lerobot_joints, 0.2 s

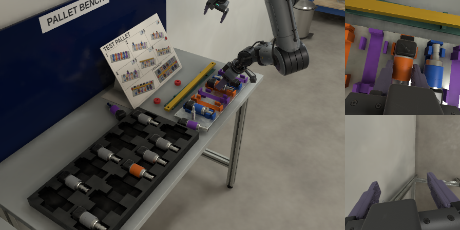R joints -33 -3 37 116 -14 -63 88, 229 -515 149, 25 -35 -90, -93 19 -33, 94. L joints -25 19 -68 96 46 -33 5, 132 12 46, 48 -19 -86, -37 -93 0, 38. Torso joints 707. Base. Camera 87 1380 948, 15 -77 -63, -98 -20 0
{"right_j1.pos": -32.6, "right_j2.pos": -2.8, "right_j3.pos": 36.9, "right_j4.pos": 115.6, "right_j5.pos": -13.9, "right_j6.pos": -62.8, "right_j7.pos": 88.3, "right_grip.pos": 100, "left_j1.pos": -25.2, "left_j2.pos": 19.2, "left_j3.pos": -68.0, "left_j4.pos": 95.8, "left_j5.pos": 45.7, "left_j6.pos": -32.7, "left_j7.pos": 5.3, "left_grip.pos": 40, "t1.pos": 706.5, "forward.pos": 0.0, "left.pos": 0.0, "turn_left.pos": 0.0}

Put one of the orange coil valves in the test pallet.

{"right_j1.pos": -32.6, "right_j2.pos": -2.8, "right_j3.pos": 36.9, "right_j4.pos": 115.6, "right_j5.pos": -13.9, "right_j6.pos": -62.8, "right_j7.pos": 88.3, "right_grip.pos": 100, "left_j1.pos": -24.9, "left_j2.pos": 19.0, "left_j3.pos": -67.5, "left_j4.pos": 94.8, "left_j5.pos": 44.4, "left_j6.pos": -32.7, "left_j7.pos": 6.4, "left_grip.pos": 0, "t1.pos": 706.6, "forward.pos": 0.0, "left.pos": 0.0, "turn_left.pos": 0.0}
